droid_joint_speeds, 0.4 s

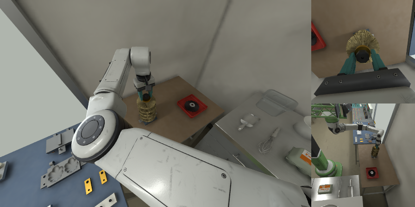R joints -39 74 81 74 -72 -94 -31, 891 -9 224, 0 0 -100, 4 100 0, 46. Torso joints 581. Base. Head -31 50. Camera 508 155 648, 55 -33 -77, -52 -86 0

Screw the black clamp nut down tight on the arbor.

[0.02, -0.10, -0.16, 0.00, 0.14, -0.12, -1.93, 0.51, 0.000, 0.000, 0.000, 0.000, 0.00, 0.00]
